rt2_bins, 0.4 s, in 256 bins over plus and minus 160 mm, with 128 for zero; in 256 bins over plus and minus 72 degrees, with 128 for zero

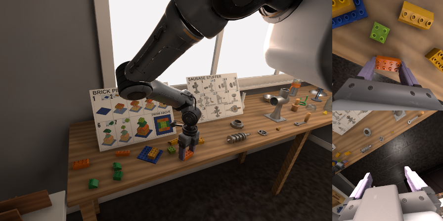R 428 -346 544, 0 0 -100, 0 -100 0, 94. L 353 200 19, 0 0 -100, 61 -79 0, 62. Base. Camera -302 386 595, 88 -10 -46, -9 -99 5

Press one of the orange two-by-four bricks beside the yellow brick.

0 128 128 128 128 128 128 0 131 149 152 128 128 134 112 128 128 128
